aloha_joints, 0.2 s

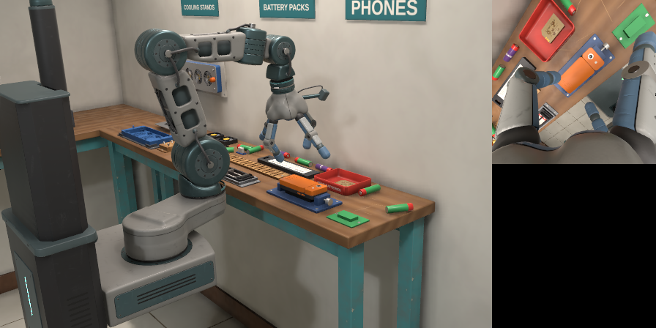R joints -17 28 -23 125 -3 69 173, 474 11 934, 16 -1 -99, -99 0 -16, 70, tips 0 -45 157, 121 0 141, 0 44 157, -123 0 139. Torso joints 449. Camera -434 -1061 1347, 55 78 -30, 81 -59 -5
[-0.300, 0.484, -0.408, 2.187, -0.059, 1.203, 3.017, 0.44, 0.000, -0.045, 0.157, 0.121, 0.000, 0.141, 0.000, 0.044, 0.157, -0.123, 0.000, 0.139, 0.449]

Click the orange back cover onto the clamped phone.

[-0.390, 0.774, -0.541, 2.231, -0.264, 1.163, 3.018, 0.44, 0.000, -0.045, 0.157, 0.124, 0.000, 0.138, 0.000, 0.045, 0.157, -0.124, 0.000, 0.139, 0.449]
